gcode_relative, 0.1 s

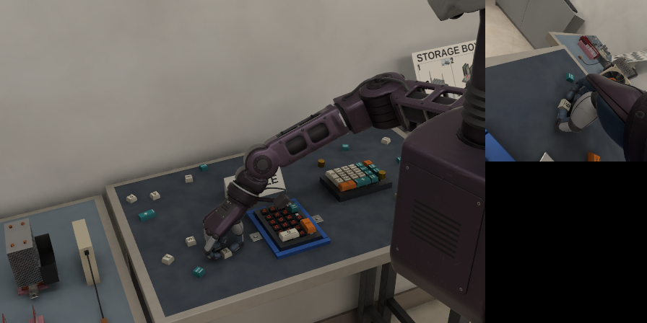R 482 103 -1, 0 3 -100, 5 100 3, 12, tips 14 22 90, 15 57 91, 5 36 61, -8 34 54, -18 33 49. Base. Camera -265 585 758, 69 -50 -52, -60 -80 -4

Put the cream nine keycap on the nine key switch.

G91 G1 X0.0 Y0.0 Z0.0 A0.0 B0.0 C0.0 S5.6
M100 (thumb) -0.3 -1.8 -0.2
